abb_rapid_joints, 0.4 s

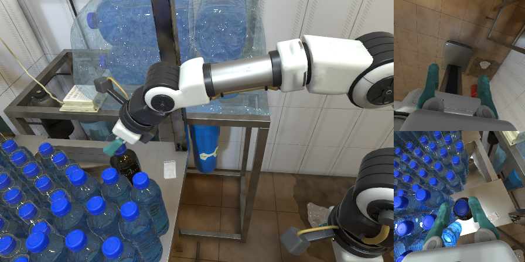R joints -7 53 -5 47 -5 39 13, 738 -139 225, 66 -6 -75, -8 -100 0, 34. L joints -24 0 2 126 0 54 27, 338 41 182, 0 0 -100, 0 -100 0, 72. Torso joints 671. Camera 509 207 611, 12 -70 -70, -99 -11 -5
T_ROB_R: MoveAbsJ [-7.5,53.5,-5.1,47.0,-4.7,39.0,13.2], vmax, fine, tool0;
T_ROB_R: g_MoveTo 34.2;
T_ROB_L: MoveAbsJ [-24.1,-0.1,2.5,125.8,0.0,54.3,26.5], vmax, fine, tool0;
T_ROB_L: g_MoveTo 72.0;
Set_torso [671.1];

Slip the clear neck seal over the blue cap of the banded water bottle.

T_ROB_R: MoveAbsJ [-7.7,54.1,-5.4,49.1,-4.8,36.3,13.6], vmax, fine, tool0;
T_ROB_R: g_MoveTo 33.0;
